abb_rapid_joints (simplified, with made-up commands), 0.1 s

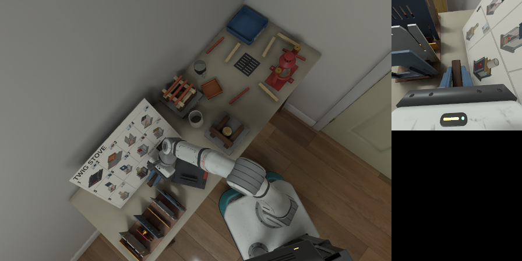R joints -36 22 110 60 53 62, 393 432 53, -26 67 -70, 92 39 3, 21. Torso joints 302. Camera 142 218 1340, 28 -4 -96, -42 -90 -9
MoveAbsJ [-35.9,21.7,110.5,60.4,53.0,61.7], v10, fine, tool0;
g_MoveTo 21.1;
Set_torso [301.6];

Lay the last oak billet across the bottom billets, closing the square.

MoveAbsJ [-32.0,17.1,113.5,61.8,49.3,65.0], v300, fine, tool0;
g_MoveTo 13.2;
